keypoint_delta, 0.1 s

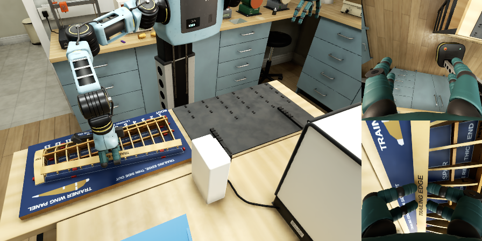R -236 569 473, 0 100 1, -25 -1 97, 14, tips 19 -15 108, 19 15 108, -19 15 109, -19 -15 109. L 597 371 1166, 0 100 0, -83 0 -55, 112, tips 19 66 131, 19 -66 131, -19 -66 131, -19 66 131. Base. Camera 1482, -2 66 75, 100 3 0

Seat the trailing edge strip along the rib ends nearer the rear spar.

R499519500495499512502500485t500503498i500498500m500497498r500505496 L500500500 B500500500
